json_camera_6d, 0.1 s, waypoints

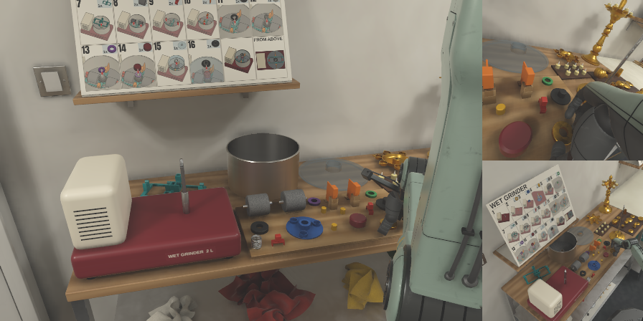R 377 162 917, -14 81 57, 61 -38 70, 29, tips 22 23 129, 22 90 130, 8 53 90, -13 48 80. Base. Camera 562, -3 -90 -43
{"arm": {"position": [0.377, 0.162, 0.917], "rotation": [-0.779, -0.447, 0.440, 0.611, -0.379, 0.696], "gripper": 0.029, "thumb": [0.022, 0.023, 0.129], "index": [0.022, 0.090, 0.130], "middle": [0.008, 0.053, 0.090], "ring": [-0.013, 0.048, 0.080]}, "base": [0.000, 0.000, 0.000]}

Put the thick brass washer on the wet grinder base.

{"arm": {"position": [0.378, 0.167, 0.920], "rotation": [-0.781, -0.445, 0.438, 0.607, -0.376, 0.700], "gripper": 0.030, "thumb": [0.022, 0.023, 0.128], "index": [0.022, 0.090, 0.131], "middle": [0.008, 0.052, 0.090], "ring": [-0.013, 0.048, 0.079]}, "base": [0.000, 0.000, 0.000]}
